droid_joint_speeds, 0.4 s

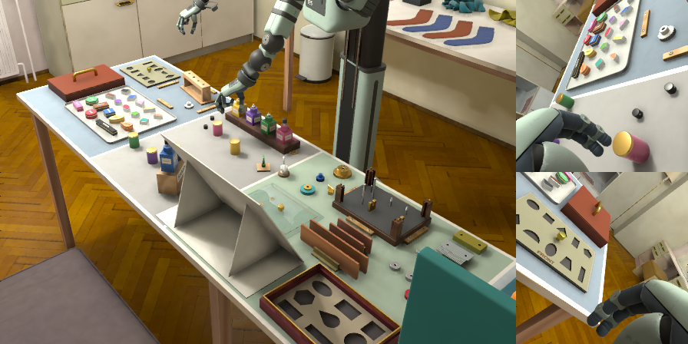R joints 145 50 -24 103 -13 8 -51, 473 -486 116, 9 -2 -100, 99 -8 9, 24, tips 12 21 105, 20 57 106, 5 58 106, -8 34 55. L joints 122 10 -8 96 -23 5 -33, 566 230 96, -1 1 -100, -91 42 1, 45, tips 13 -11 104, 20 -68 105, 5 -68 105, -9 -34 55. Torso joints 743. Base. Camera 1173 1754 942, -35 -75 -56, -91 42 0

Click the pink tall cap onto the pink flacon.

[0.01, 0.00, 0.00, 0.01, 0.00, 0.00, 0.00, 0.69, 0.000, 0.000, 0.000, 0.000, 0.000, 0.000, 0.000, 0.000, 0.000, 0.000, 0.000, 0.000, -0.23, -0.12, 0.17, -0.28, 0.27, 0.07, 0.37, 0.44, 0.000, 0.000, 0.000, 0.000, 0.000, 0.000, 0.000, 0.000, 0.000, 0.000, 0.000, 0.000, 0.000, 0.000, 0.000, 0.000]
